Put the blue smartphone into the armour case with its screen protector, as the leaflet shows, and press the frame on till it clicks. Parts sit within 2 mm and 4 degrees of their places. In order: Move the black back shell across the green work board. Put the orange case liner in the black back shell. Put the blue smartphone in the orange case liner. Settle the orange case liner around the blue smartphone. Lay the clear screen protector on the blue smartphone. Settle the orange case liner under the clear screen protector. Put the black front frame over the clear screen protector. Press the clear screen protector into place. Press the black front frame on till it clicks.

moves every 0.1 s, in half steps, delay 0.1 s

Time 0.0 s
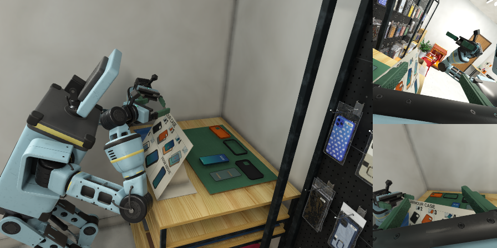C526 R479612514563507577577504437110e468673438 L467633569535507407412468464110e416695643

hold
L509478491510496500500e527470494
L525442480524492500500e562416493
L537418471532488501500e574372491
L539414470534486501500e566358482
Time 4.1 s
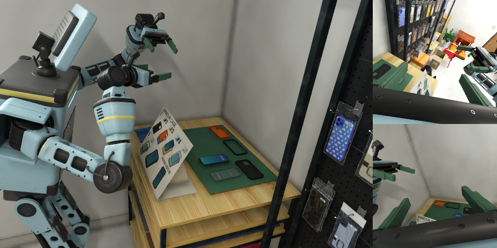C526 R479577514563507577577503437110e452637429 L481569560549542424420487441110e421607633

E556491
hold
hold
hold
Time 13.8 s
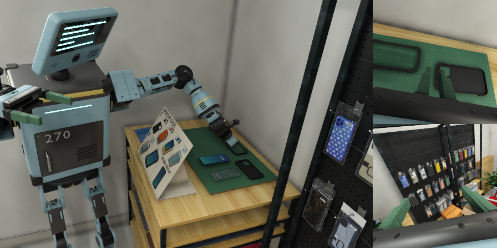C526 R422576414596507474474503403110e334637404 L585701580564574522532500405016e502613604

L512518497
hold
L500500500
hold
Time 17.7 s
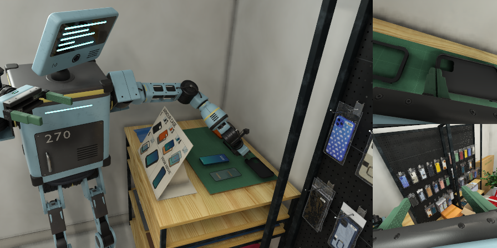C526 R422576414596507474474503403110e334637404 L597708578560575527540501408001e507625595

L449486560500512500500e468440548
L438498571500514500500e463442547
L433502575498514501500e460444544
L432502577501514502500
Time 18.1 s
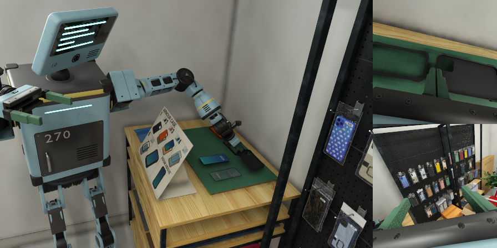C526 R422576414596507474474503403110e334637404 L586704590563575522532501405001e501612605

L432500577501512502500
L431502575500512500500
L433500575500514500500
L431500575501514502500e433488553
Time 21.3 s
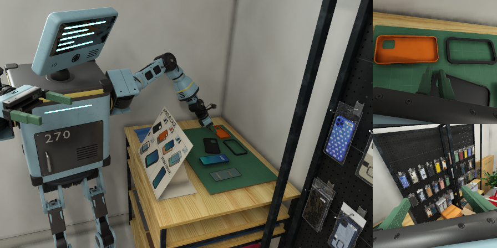C526 R422576414596507474474503404110e334637404 L557704637557581511519500402015e480598621

L540500508497484510500
L538500508497484510500
L541502509497484510500
L541506509497486510500
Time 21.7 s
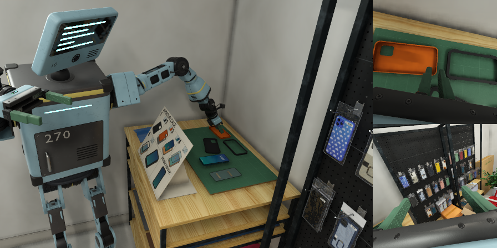C526 R422576414596507474474503404110e334637404 L567704638549586516531499405015e495599608

L536506509499486509500e533532465
L525508509499488509500e521532478
L516508507500492506500e516526485
L508506503501496502500
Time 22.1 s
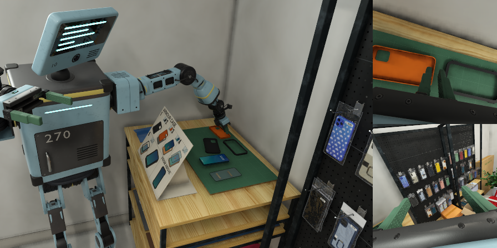C526 R422576414596507474474503403110e334636404 L575705640541589518541500409015e503605600

hold
hold
hold
hold
L501518502
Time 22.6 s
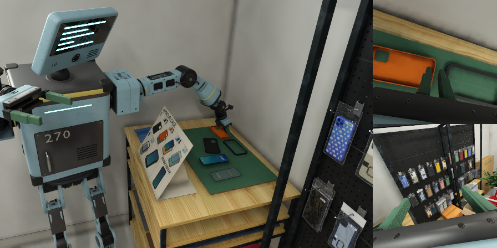C526 R422576414596507474474503403110e334637404 L576706640540590519542501409015e504607599

L501534502500502500500
L501534502
L503522501
L500512500
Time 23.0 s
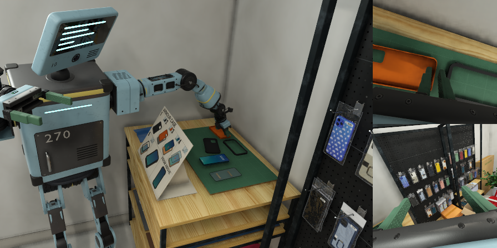C526 R422576414596507474474503403110e334637404 L576711641540590519542501409015e505612600

hold
hold
L500500500500500500485
hold
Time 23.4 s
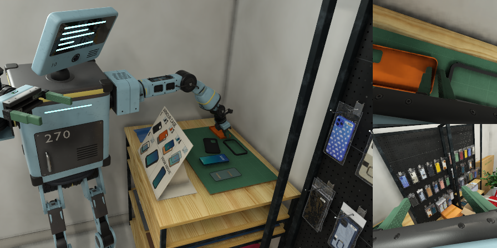C526 R422576414596507474474503403110e334637404 L576713641540590519542501409015e505614600

hold
hold
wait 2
L497476497
L493454488502502499500
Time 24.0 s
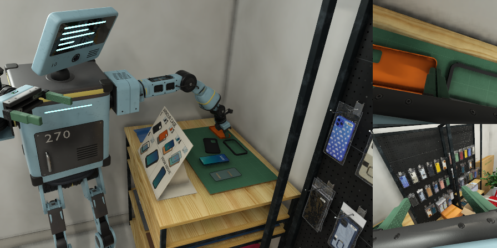C526 R422576414596507474474503403110e334637404 L576713641540590519542501409001e505614600

L481454469502508499500
L466474449503514501500
L458488433504518500500
L451498421505520502500
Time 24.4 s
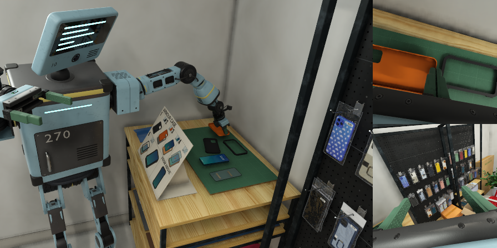C526 R422576414596507474474503403110e334637404 L572705634541589518536502407001e503600598

L448502415505520502500
L446502416505520502500
L446502414503520503500
L446504416503520501500
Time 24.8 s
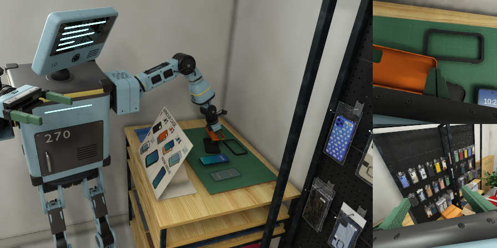C526 R422576414596507474474503404110e334637404 L561705616543589516522507403001e501589595

L452508425504520500500
L459512437503516501500
L475518459503510501500
L487522477501506502500
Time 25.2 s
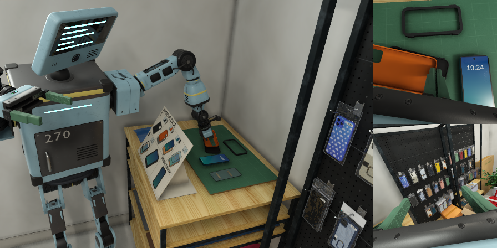C526 R422576414596507474474503404110e334637404 L550706600544589512508510401001e501585590

L494516491
hold
hold
L498500501
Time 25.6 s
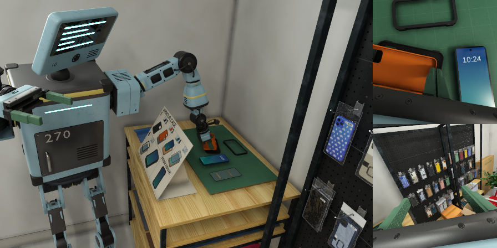C526 R422576414596507474474503403110e334637404 L548709597544589511505510401001e503586590

L502502499
L517504493
L530506488
L522508491501502502500
L507508497
